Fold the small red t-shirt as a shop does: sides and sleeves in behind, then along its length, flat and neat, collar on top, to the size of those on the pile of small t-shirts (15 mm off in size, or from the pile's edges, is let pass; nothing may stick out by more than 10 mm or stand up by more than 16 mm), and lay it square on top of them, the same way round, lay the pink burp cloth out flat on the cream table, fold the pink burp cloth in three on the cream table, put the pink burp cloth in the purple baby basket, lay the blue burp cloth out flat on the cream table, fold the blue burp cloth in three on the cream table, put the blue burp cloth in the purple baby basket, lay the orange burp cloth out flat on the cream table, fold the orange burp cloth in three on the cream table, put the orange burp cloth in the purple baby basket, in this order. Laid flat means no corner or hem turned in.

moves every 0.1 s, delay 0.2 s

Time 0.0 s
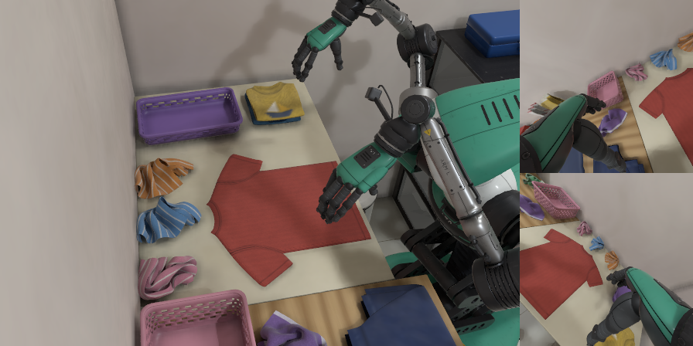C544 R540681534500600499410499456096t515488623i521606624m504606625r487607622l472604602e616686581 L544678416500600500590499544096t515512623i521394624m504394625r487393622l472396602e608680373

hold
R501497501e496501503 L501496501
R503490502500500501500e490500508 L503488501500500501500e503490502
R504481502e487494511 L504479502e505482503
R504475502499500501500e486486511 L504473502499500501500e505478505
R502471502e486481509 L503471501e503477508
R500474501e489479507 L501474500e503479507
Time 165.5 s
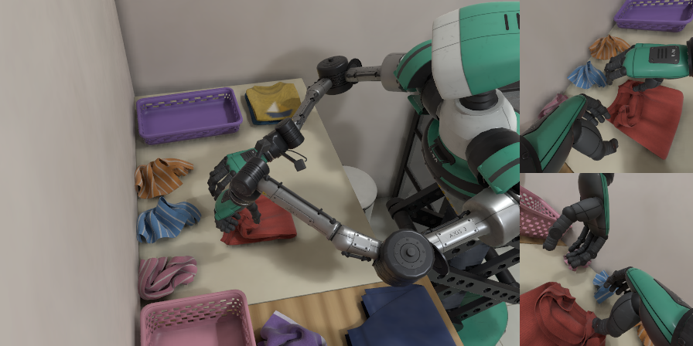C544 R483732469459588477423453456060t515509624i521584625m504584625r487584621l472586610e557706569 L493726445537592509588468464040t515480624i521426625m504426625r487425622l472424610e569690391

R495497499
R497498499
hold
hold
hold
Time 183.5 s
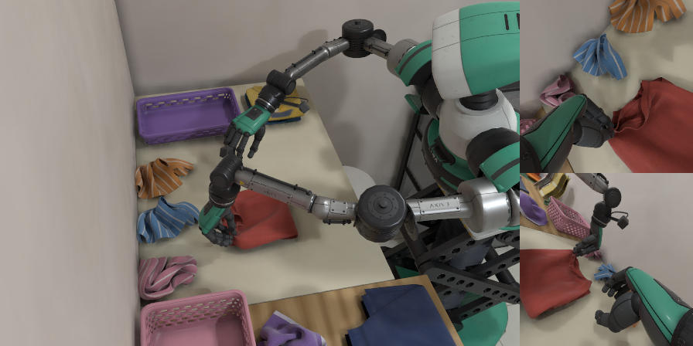C544 R492726500477594474439466429035t515522624i521572625m504572625r488572621l472574610e574688592 L483740446546589501589454502000t515461625i520448626m504452626r487453622l473451609e562687415

L505487503500503503500
L505486503500503504500
L506486503501503504500
L508486504501504504500
L509485504501505504500
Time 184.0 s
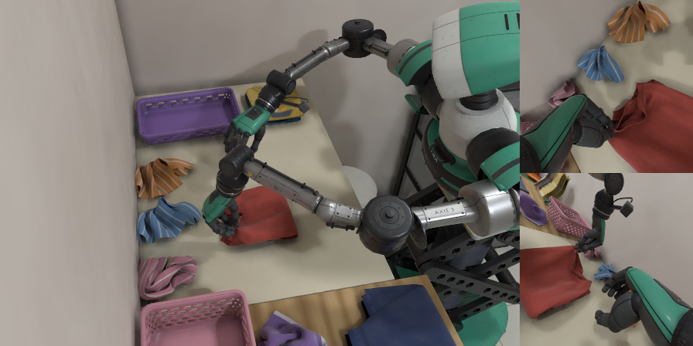C544 R492726500477594474439466429035t515522624i521572625m504572625r488572621l472574610e574688592 L485733447539592498592461498000t515461625i520448626m504452626r487453622l473451609e563686407

L510484504501505505500
L511484504501505505500
L512485504501505505500
L512485504501506505500
L513485505501506505500
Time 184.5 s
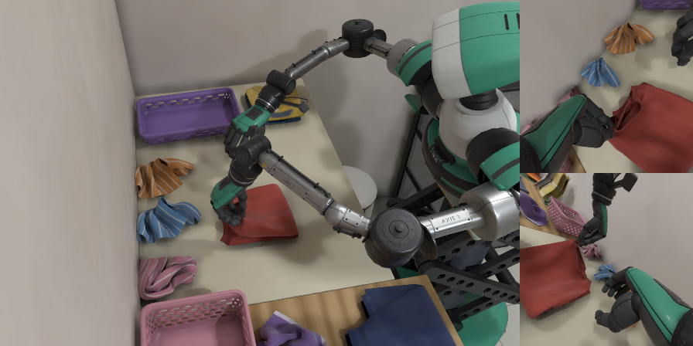C544 R492726500478594474439466429035t515522624i521572625m504572625r488572621l472574610e574688592 L489726450530595497595470490000t515461625i520448626m504452626r487453622l473451609e565686398

L514485505501505505500
L514486505501505504500
L514487504501505504500
L515488504501504503500
L515489504501504503500e505496490
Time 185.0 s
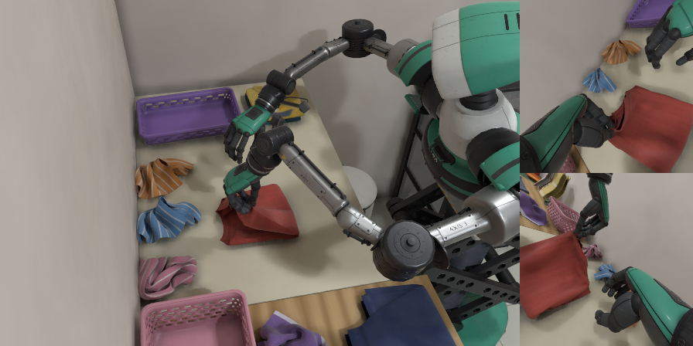C544 R492726499478594474439466429035t515522624i521572625m504572625r488572621l472574610e574688592 L496718452520598496596479480000t515461625i520448626m504452626r487453622l473451609e568686391

L514490504501504503500
L514491504501503503500
L514492504501503502500
L514492504501503502500
L513493503501503502500
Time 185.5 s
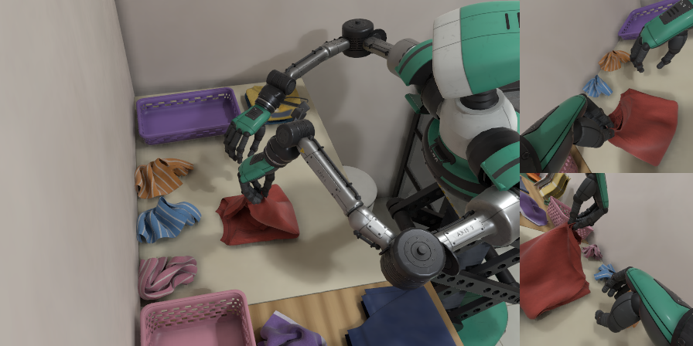C544 R492726500477594474439466429035t515522624i521572625m504572625r488572621l472574610e574688592 L503713454513599496595486473000t515461625i520448626m504452626r487453622l473451609e571685385

L513494503500503502500
L513494503500503502500
L512495503501502503500
L511496502501502502500
L508497502
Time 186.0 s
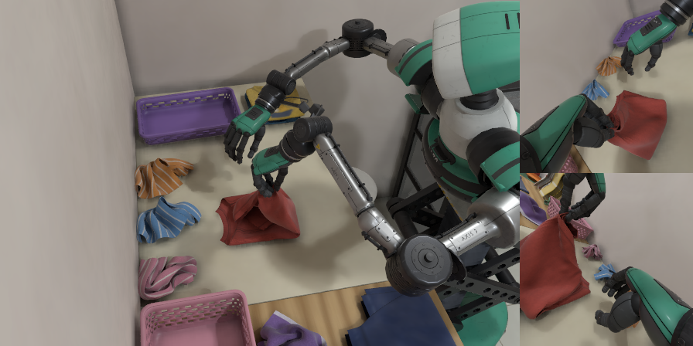C544 R492726499478594474439466429035t515522624i521572625m504572625r488572621l472574610e574688592 L510709456509600496594490468000t515461625i520448626m504452626r487453622l473451609e573685382

hold
hold
hold
hold
hold
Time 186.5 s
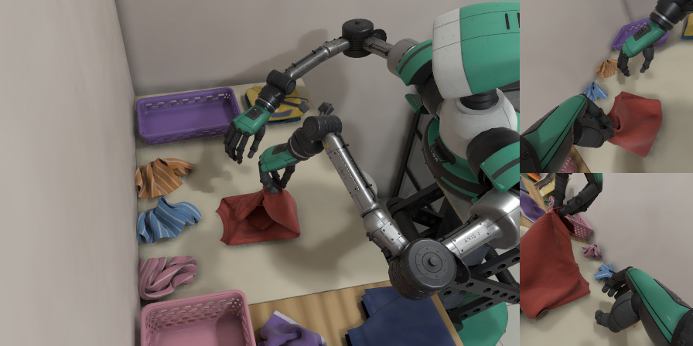C544 R492726500477594474439466429035t515522624i521572625m504572625r488572621l472574610e574688592 L513708457507600497594493466000t515461625i520448626m504452626r487453622l473451609e574685381

hold
hold
hold
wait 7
R500500499499495500500t500499500i500501500m500501500r500501500l500501500
R499501498497492501500t500498500i500502500m500502500r500502500l500502500
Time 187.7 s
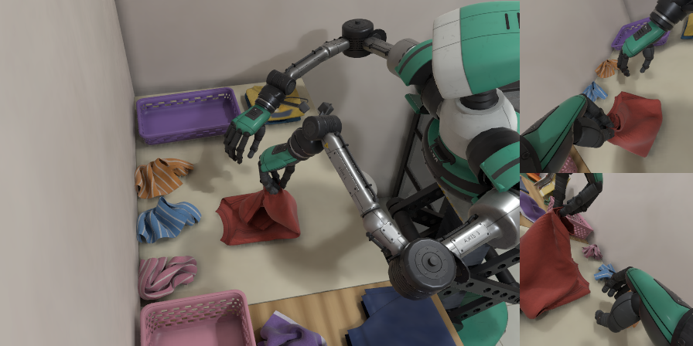C544 R492726499477594474439466429035t515522624i521572625m504572625r488572621l472574610e574688592 L513708457507600497594492466000t515461625i520448626m504452626r487453622l473451609e574685381

R498501498497490501500
R499501498497490502500t500498500i500502500m500502500r500502500l501502500
R499502498496489502500
R499503497496489501500t500498500i500502500m500502500r500502500l500502500
R498502496496488501500t500498500
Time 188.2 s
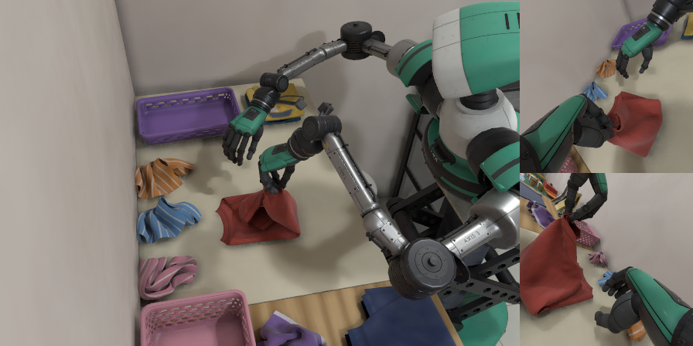C544 R491727498480592467451461422039t515520624i521574625m504574625r487575621l472576610e573689591 L513708457507600497594492466000t515461625i520448626m504452626r487453622l473451609e574685381

R498503496496487502500t500497500i500502500m500503500r500502500l500503500
R499504496495486502500m500502500r500502500
R499504495495486502500t500497500i500502500m500502500r500502500l500502500e490510490
R499504495495486502500i500502500m500502500r500502500l500502500
R500504494495485502500t500498500i500502500m500502500r500502500
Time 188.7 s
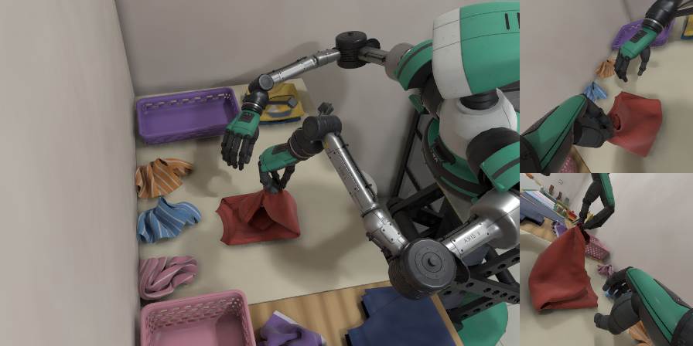C544 R490729496487589455471454416045t515517624i521577625m504577625r487577621l473580610e570695588 L513708457507600497594492466000t515461625i520448626m504452626r487453622l473451609e574685381

R501504494495485502500
R500505494495485501500i500501500
R500506493495485500500
R501506492496486500500
R501506492496486500500
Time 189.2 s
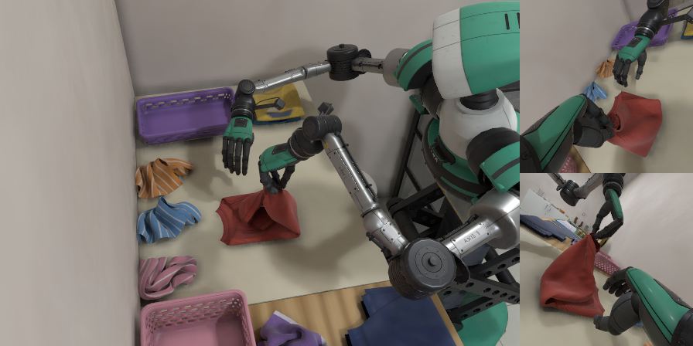C544 R491731492498584446496446416049t515515624i521579625m504579625r487579621l472581610e564701580 L513708457507600497594492466000t515461625i520448626m504452626r487453622l473451609e574685381

R501506492496487499500
R501507492497488499500
R501506492497488500500
R501506492497489500500
R501506492497490499500
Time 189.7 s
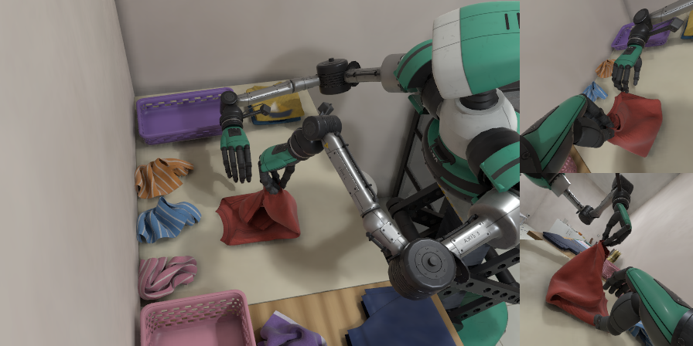C544 R492734488513580441516440422049t515515624i521579625m504579625r487579621l472581610e556706568 L513708457507600497594492466000t515461625i520448626m504452626r487453622l473451609e574685381

R501506492497490499500
R501505493498491500500
R500503496499495500500
hold
hold
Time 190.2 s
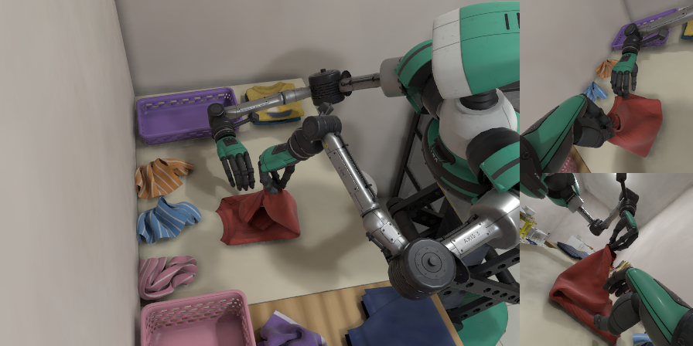C544 R492737484524577440529436429049t515515624i521579625m504579625r487579621l472581610e549707554 L513708457507600497594492466000t515461625i520448626m504452626r487453622l473451609e574685381

R501499500
hold
hold
R499500499502499501500t500501500r500499500l500499500
R497501498504497502500t500503500i500497500m500497500r500497500
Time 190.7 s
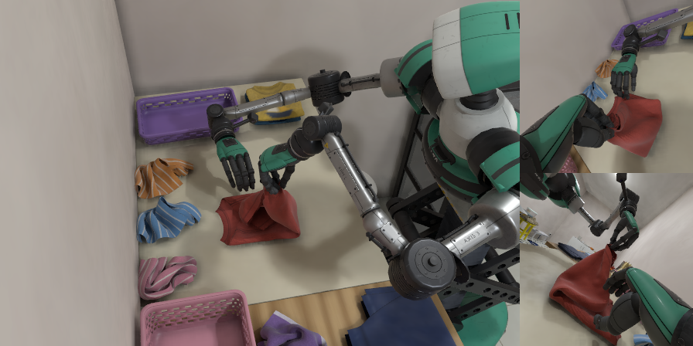C544 R493737484524577441529436429049t515515624i521579625m504579625r487579621l472581610e549707553 L513708457507600497594492466000t515461625i520448626m504452626r487453622l473451609e574685381

R497502496505497502500t501505500i500498500m500499500l500498500
R498502495505497502500t500502500i500498500m500498500l500500499
R499502495506496503500t500502500i500498500r500498500l500497500
R499502495506496503500t500507499i500495499m500497499r500496500l500495500
R499503494506496503500t500503500i500496500m500495500l500496500
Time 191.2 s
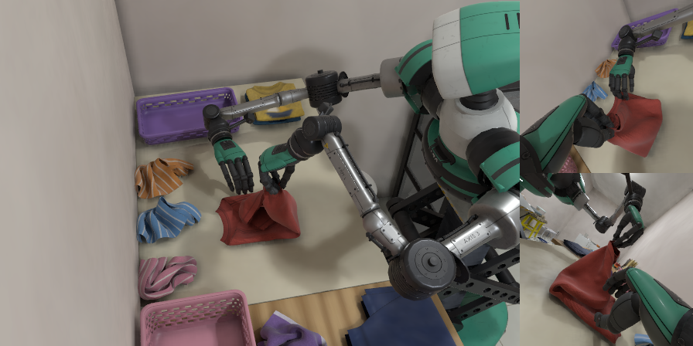C544 R491738483524582448534442426044t515518624i521577625m504577625r487577621l472580609e547705549 L513708457507600497594492466000t515461625i520448626m504452626r487453622l473451609e574685381

R500502494507496503500t500504500i500498500m500498500r500496500l500496500
R501502492507495503500t500499501r500498500l500499500
R501502493507496503500t500499500m500500501r500498500l500498500
R502503493504498502500t500507499i500496500m500497500r500496500l500496500
R503503493t500501500i500498500m500498500r500499500l500499500
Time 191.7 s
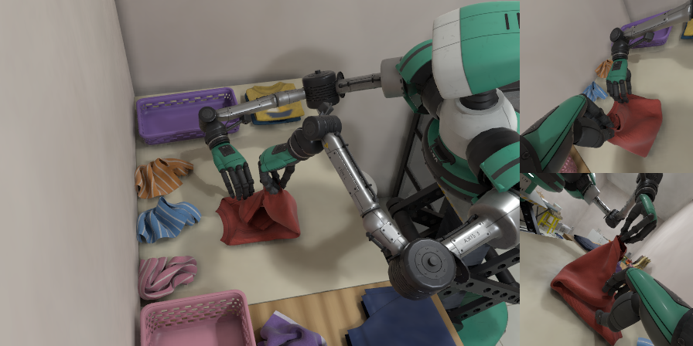C544 R491740480523589460543454423036t515522624i521573625m504574625r488572621l472574609e544701544 L513708457507600497594492466000t515461625i520448626m504452626r487453622l473451609e574685381

R504503493t500503500r500497500l500497500
R504501493t500498500m500498500r500502500l500501500e500499503
R503501493e500499503
R503500494t500498500m500499500
R503500494
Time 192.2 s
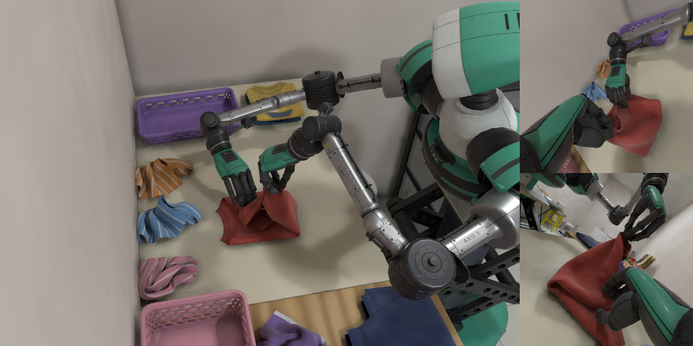C544 R493742476522590462545456422031t515525624i521571625m504571625r488570621l472572609e544701543 L513708457507600497594492466000t515461625i520448626m504452626r487453622l473451609e574685381

R502499495 L500499500
R502500497
hold
hold
hold
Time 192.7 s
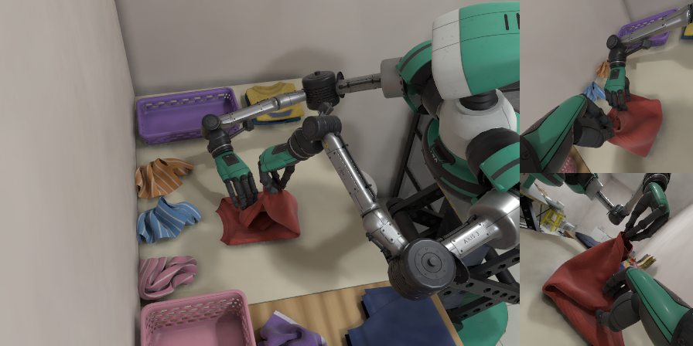C544 R494742474522590462545456422032t515523624i521571625m504570625r487571621l472572609e544702543 L513708457507600497594492466000t515461625i520448626m504452626r487453622l473451609e574685381

hold
Rt500502500i500498500m500497500r500497500l500498500
R500500501i500499500m500499500r500494500l500495500
Rt501507499i500497499m500498499
R499500502t500503500i500496500m500496500r500497500
R499500502t500503500m500495500r500497500l500496500
R499500502t499502501
R499501502i500496500m500495500r500495500l500495500
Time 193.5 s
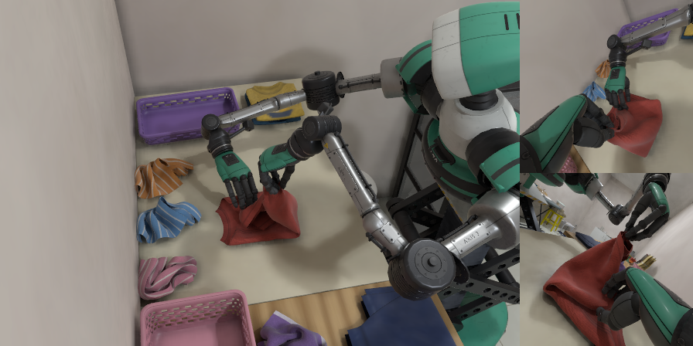C544 R494742474522590462545456422024t516528624i521568625m504568625r488565621l472568609e544702543 L512708457507600497594492466000t515461625i520448626m504452626r487453622l473451609e574685381

R499501502t500503500i500496500m500495500
Rt500505500i500496500m500495500r500495500l501495500
R500500502t500505500i500496500m500496500
R499501502t500504500i500496500m500495500r500495500l500495500
R499501502t500505500i500496500m500495500r500495500l500494500
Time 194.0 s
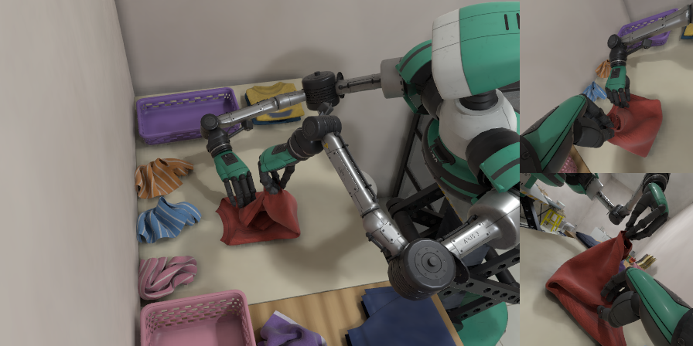C544 R493743475522590462545456422014t515532624i521562625m504560625r487560622l472562609e544702543 L512708457507600497594492466000t515461625i520448626m504452626r487453622l473451609e574685381

R499500501t500505500i500495500m500495500r500495500l500494500
R500500501t500505500i500495500m500495500r500495500l500494500
Rt500505500i500495500m500495500r500495500l500494500
Rt500505500i500495500m500495500r500495500
Rt500505500i500495500m500495500r500496500
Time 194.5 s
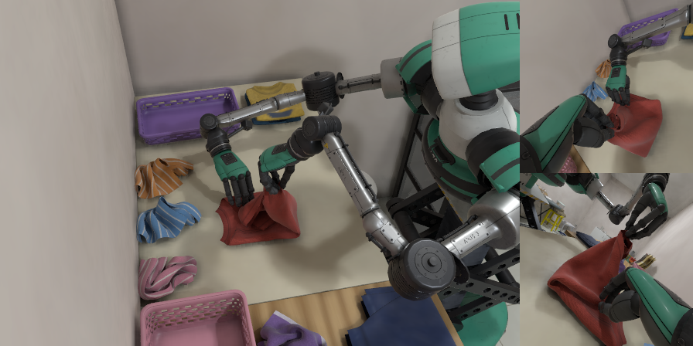C544 R492743476522590462545456422000t515539625i521555625m504552625r487552622l472553610e544702542 L512708457507600497594492466000t515461625i520448626m504452626r487453622l473451609e574685381

Rt500506500i500494499
Rt500505498i500496499m500498499
Rt501512495i499493497m500496497
Rt502521492i498488495m501494496
Rt502522492i498487495
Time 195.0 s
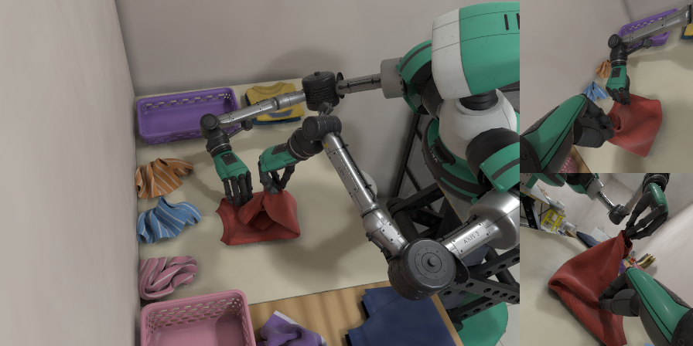C544 R493743476522590462545456422000t515542626i521551626m504548626r487547622l472549610e544702543 L512708457507600497594492466000t515461625i520448626m504452626r487453622l473451609e574685381

hold
hold
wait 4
R500498501
R499496502
R499495503m500494497
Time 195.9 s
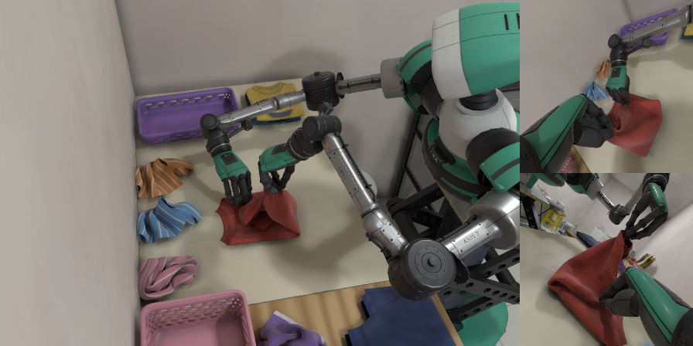C544 R493743476522590462545456422000t514544625i519551626m505548626r487547622l472549610e544702543 L512708457507600497594492466000t515461625i520448626m504452626r487453622l473451609e574685381

R499494503
R499494504
R499494504
R499495503
R499495502t501499500i502499500m500503500r500504500l500504500
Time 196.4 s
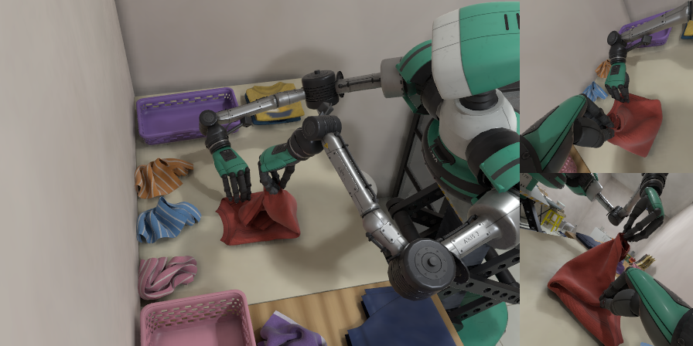C544 R492741477522590462545456422000t514544625i519551626m504548626r487547622l472549610e543701543 L512708457507600497594492466000t515461625i520448626m504452626r487453622l473451609e574685381

hold
Rt501500499
Ri500498499
Rt501505498i499497498m500499499
Rt502511496i499494497m501497498
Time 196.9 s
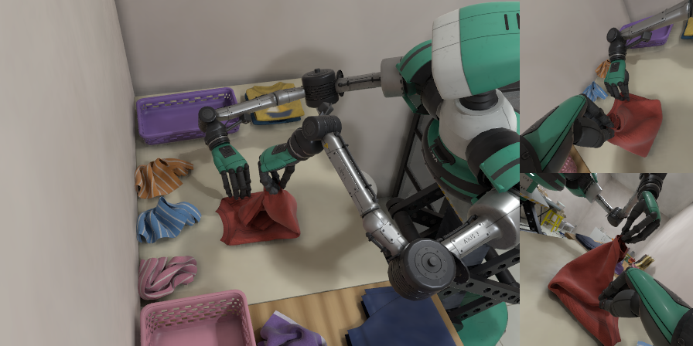C544 R491739479522590462545456422000t514542625i522552626m504550626r487550622l472552610e543700544 L512708457507600497594492466000t515461625i520448626m504452626r487453622l473451609e574685381

Rt502515494i499491497m501496498
Rt503518493i499489496
R500499501i499489496m500496498 L500500500
R498496507t502510496i499494497m500499499r500502500l500502500 L497501499
R496493515t501502499i499498499m500501500 L493502498500499499500
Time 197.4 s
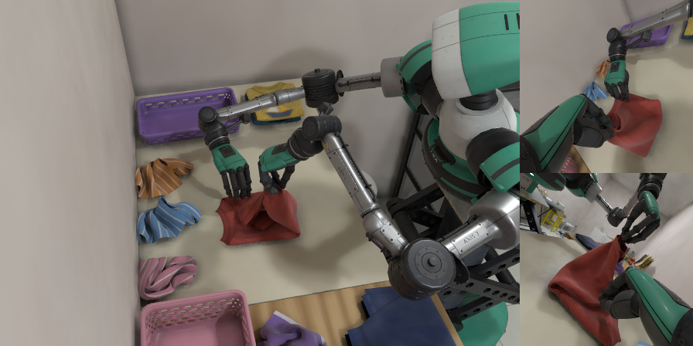C544 R491739478522590462545456422000t514545624i522551626m504550625r487551622l472553610e543700544 L512708457507600497594492466000t515461625i520448626m504452626r487453622l473451609e574685381

R494491521t501490500i500506499m500508500r500508500l500508500 L491504498499497498500
R493490524t501495501i499502500m500503500r500502500l500503500 L491505498499497497500
R493489527t501491501i500507500m500507500r500506500l500506500 L490505498499497497500
R493488528t500496500i499503500m500503500r500502500l500502500 L489506497499497498500
R493488527t500492500i500508500m500508500r500508500l500506500 L489506497499497498500e497497505
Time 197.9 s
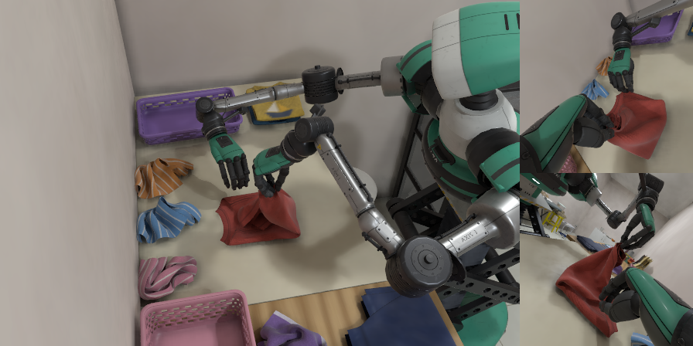C544 R489736486522590462545456422001t515539624i522555625m504555625r487556622l472558610e543698545 L509710456510599497594489469000t515461625i520448626m504452626r487453622l473451609e572685383

R494490524500499500500t500498500i500502500m500502500r500502500l500502500 L489507497499497497500
R495491522t500494500i500506500m500506500r500506500l501507500 L489508497499497497500
R496493518t500490500i500509500m500509500r500509500l501509500 L490509497499497497500
R497496511t500485500i500515500m500514500r500513500l500511500 L491508498499497498500
Rt500483500i500517500m500517500r500515500l501513500 L492507498499497498500
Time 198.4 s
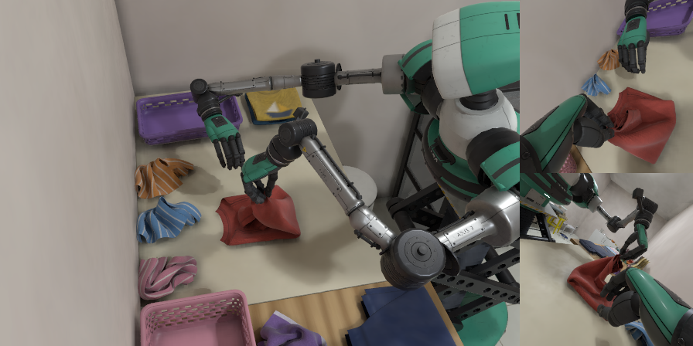C544 R485730500522590462545456422014t515532624i521562625m504562625r487562622l472564610e541692542 L503714454516599496595484474000t515461625i520448626m504452626r487453622l473451609e570685386

Rt500485500i500514500m500514500r500512500l500513500 L493507498500497498500
Rt500491500m500509500r500510500 L495506499
Rl500506499 L497503499500499499500
Rl500504499
hold
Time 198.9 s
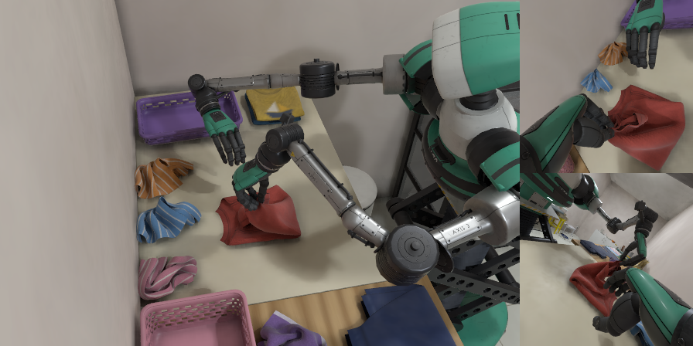C544 R484729503522590462545456422057t515511624i521583626m504583625r487582622l473583610e540689537 L499718453520598496596479479000t515461625i520448626m504452626r487453622l473451609e569686389

hold
hold
hold
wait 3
L505495502500501502500
L509491503500502503500
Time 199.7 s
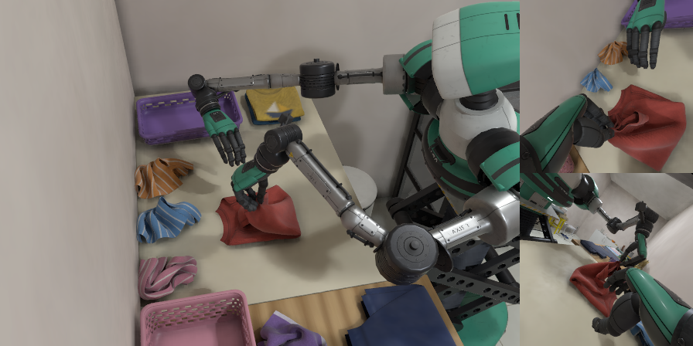C544 R484729503522590462545456422059t515509624i521584626m504584625r487585622l473587609e540689537 L499718453521598496596479479000t515461625i520448626m504452626r487453622l473451609e569686389

R501499500 L512487504501503503500
L512486506501504503500
L513485508501504504500
L513484508501504505500
L513483509502504505500
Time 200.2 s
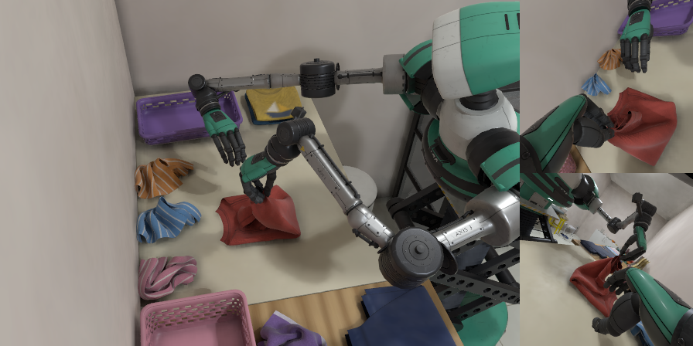C544 R484729503522590462545456422059t515509624i521584626m504584625r487585622l473587609e540689538 L504713456515599496595484474000t515461625i520448626m504452626r487453622l473451609e570685387

L512483510502504505500
L510484510502503505500e501494497
L509485510502503505500e501494498
Re500500503 L508487510502502504500e500495499
L506489509502502504500
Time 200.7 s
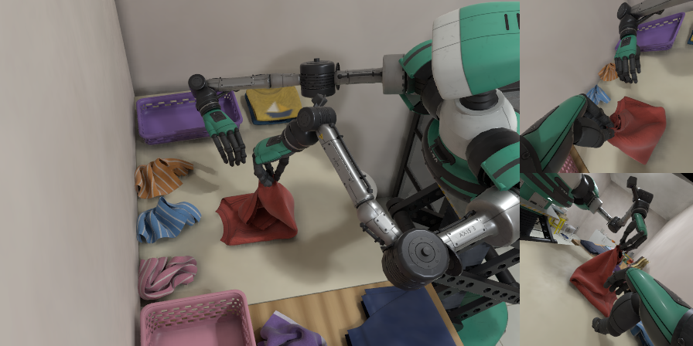C544 R484729503522590462545456422059t515509624i521584626m504584625r487585622l473587609e540689539 L509704461505600498595495468000t515461625i520448626m504452626r487453622l473451609e571683384

L503494506
hold
hold
hold
hold
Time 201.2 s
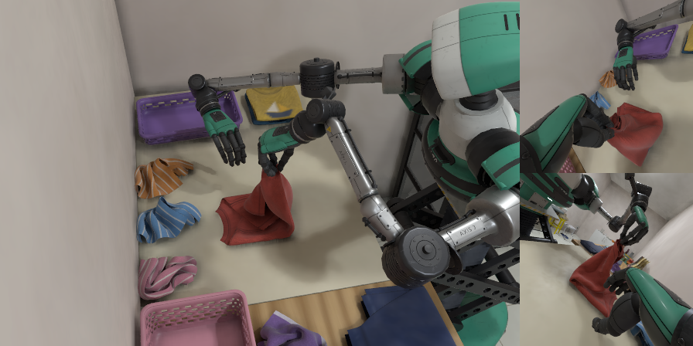C544 R484729503522590462545456422059t515509624i521584626m504584625r487585622l473587609e540689540 L511700464500600500594500466000t515461625i520448626m504452626r487453622l473451609e571681384

hold
hold
hold
hold
hold
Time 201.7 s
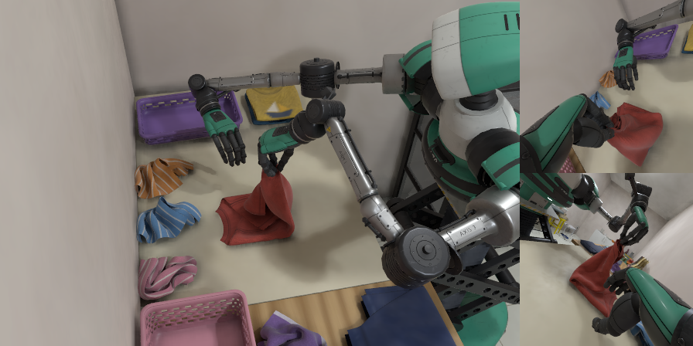C544 R484729503522590462545456422059t515509624i521584626m504584625r487585622l473587609e540689540 L511700464500600500594500466000t515461625i520448626m504452626r487453622l473451609e571681384

hold
hold
hold
hold
L498500492
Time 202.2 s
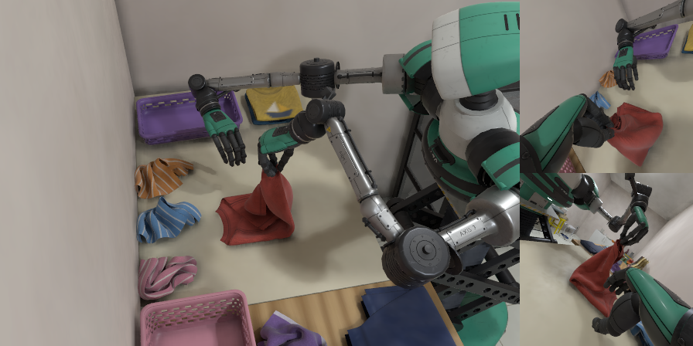C544 R484729503522590462545456422059t515509624i521584626m504584625r487585622l473587609e540689540 L511700464500600500594500466000t515461625i520448626m504452626r487453622l473451609e571681384

L496500484
L496500481
L498500482
L499501484
L501502486500501501500
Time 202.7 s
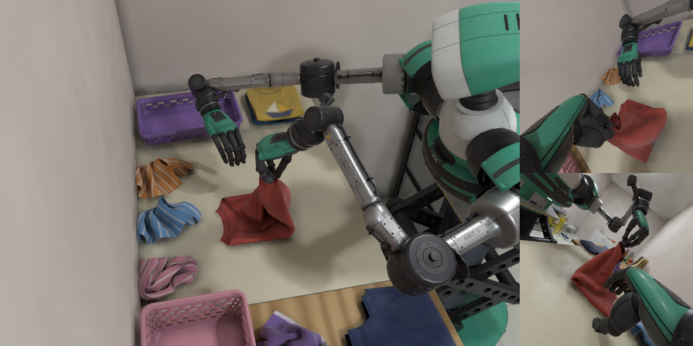C544 R484729503522590462545456422059t515509624i521584626m504584625r487585622l473587609e540689540 L510701458500600500594500466000t515461625i520448626m504452626r487453622l473451609e573682381

L505504489501503503500
L510506492502504505500
L516510494503505507500
L521514497504507508500
L524517498504507508500
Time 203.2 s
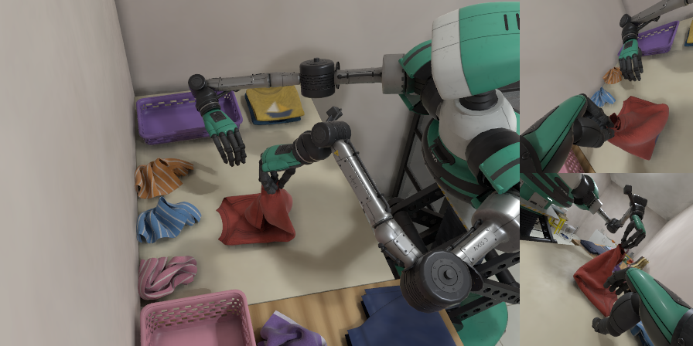C544 R484729503522590462545456422059t515509624i521584626m504584625r487585622l473587609e540689540 L512703452495600502592506462000t515461625i520448626m504452626r487453622l473451609e578685374

L525517499504507508500
L522516499504506507500
L519515499504506506500
L517514499505506506500e526506485
L516513499504505506500
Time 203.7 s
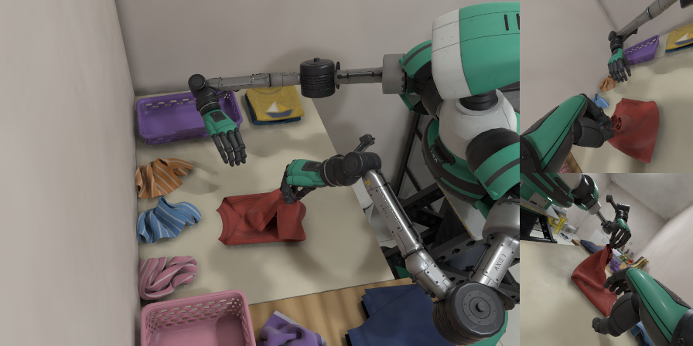C544 R484729503522590462545456422059t515509624i521584626m504584625r487585622l473587609e540689540 L523711451481598510585522452000t515461625i520449626m504452626r487453622l473451609e592693364

L515512500504505505500
L514512500504505504500
L512511500503504504500
L511510500503503504500
L507506500502502503500
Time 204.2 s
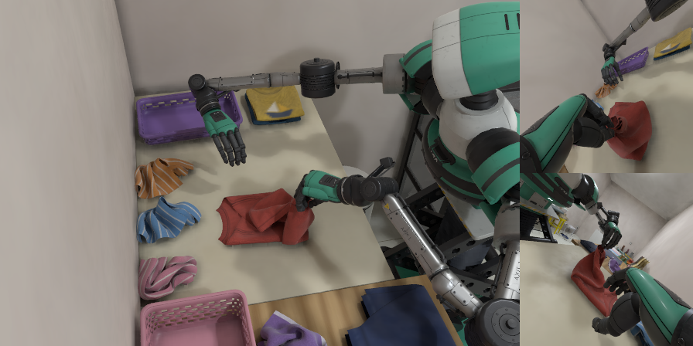C544 R484729503522590462545456422059t515509624i521584626m504584625r487585622l473587609e540689539 L531718451473594519577533446000t515461625i520449626m504452626r487453622l473451609e604696357

hold
L500500501
hold
L500500500
hold
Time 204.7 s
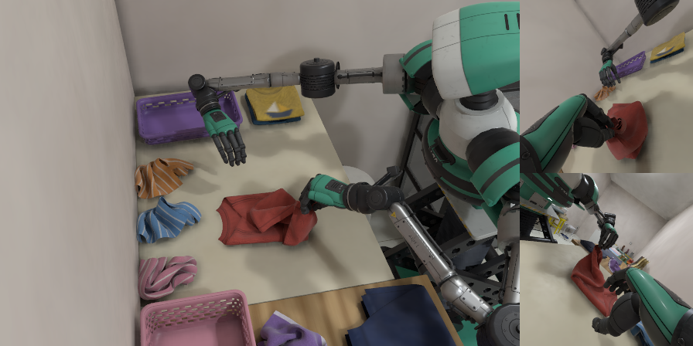C544 R484729503522590462545456422059t515509624i521584626m504584625r487585622l473587609e540689539 L533720452470593522575537445000t515461625i520449626m504452626r487453622l473451609e609697355

hold
R502495495504501501500 L501499500501501501500
R504491490508502501500 L503499500502501502500
R506489488510502501500 L504498500503502504500
R507489486510502501500 L505498500503502504500
R507490484511502501500 L504498500504502504500
R507490484511502501500 L504498500504502504500
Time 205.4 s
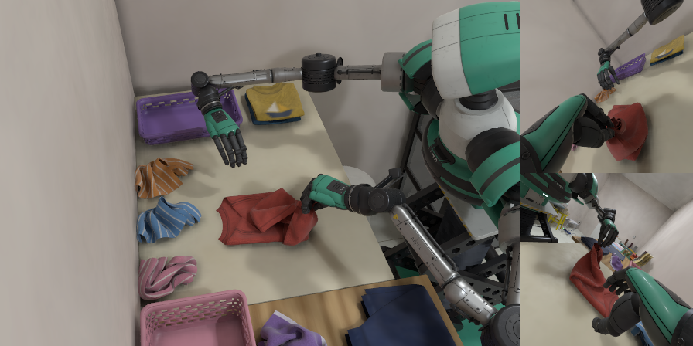C544 R485727500521593471544464418059t515509624i521584626m504584625r487585622l473587609e542690548 L534720452467591525573541445000t515461625i520449626m504452626r487453622l473451609e611697354

R508490483511502502500 L505499500503502504500
R509491482512502502500 L505498500503502504500
R510493480513503501500 L504498501503502504500
R510494479514503501500 L503499500503502503500
R511495478515503501500
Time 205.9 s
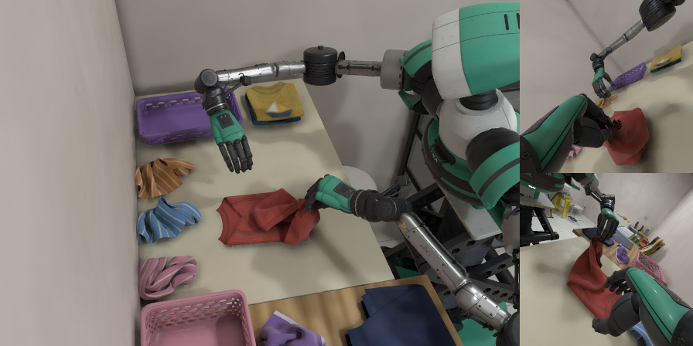C544 R490722492517598490542484411059t515509624i521584626m504584625r487585622l473587609e543687552 L536719452462587531567549445000t515461625i520449626m504452626r487453622l473451609e617697353

R512496477515503502500
R514499474515504501500
R516501471515505500500
R519502468515505500500 L500499500
R520502467515506500500
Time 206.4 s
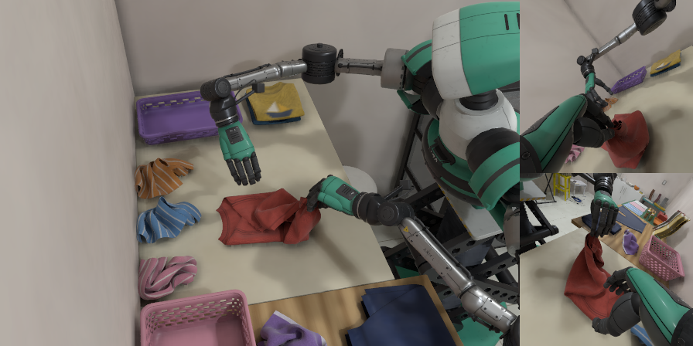C544 R496721481514598516536510407059t515509624i521584626m504584625r487585622l473587609e541682547 L537719452460585534565552445000t515461625i520449626m504452626r487453622l473451609e619697352

R521503468514506500500e496491475 L500499500500500501500
R520505469514505499500e497491471
R518506472514505500500
R515507476514505500500
R511506481513505500500
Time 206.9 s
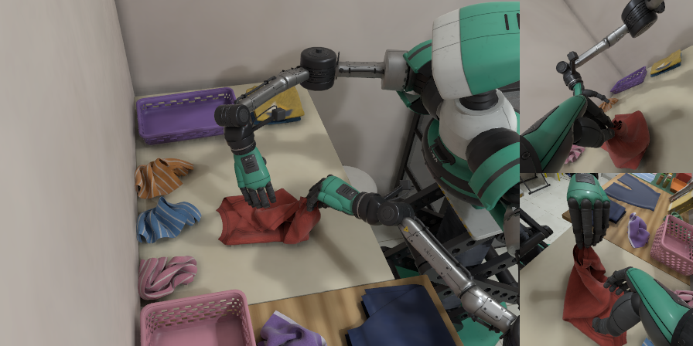C544 R507722465517590540526535410059t515509624i521584626m504584625r487585622l473587609e539679533 L536719452460585534565553445000t515461625i520449626m504452626r487453622l473451609e619697352

R509507486512505500500
R505508492509504500500
R503510496506502500500
R501515499503501500500
R500521500
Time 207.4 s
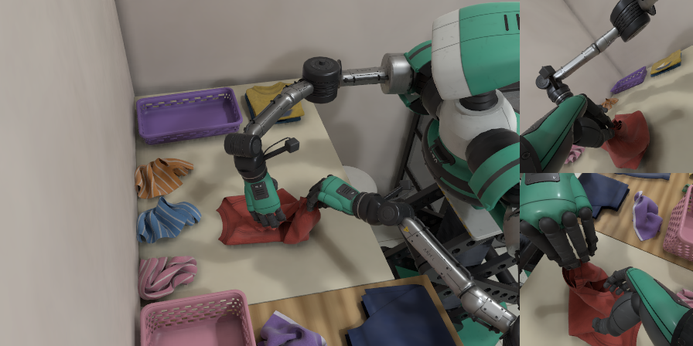C544 R512726457522579558518555418059t515509624i521584626m504584625r487585622l473587609e540678519 L536719452459585534565553445000t515461625i520449626m504452626r487453622l473451609e619697352

R500525500
R500524500500500500500
R501515500
R501505500
hold
